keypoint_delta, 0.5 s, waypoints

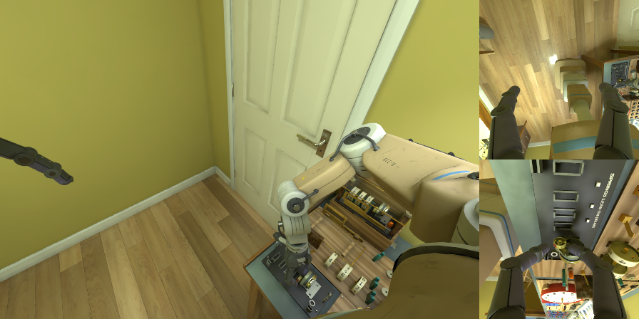R 191 681 228, 19 95 -24, 78 0 63, 31, tips 0 -24 146, 0 24 147. L -331 209 169, 0 100 0, 87 0 50, 126, tips 0 75 146, 0 -74 147. Base. Head -30 40. Camera 739, 0 65 76, 100 0 0

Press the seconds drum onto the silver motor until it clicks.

R513457487453514539513500497t500490500i500510499 L500500500 B500500500 E501500
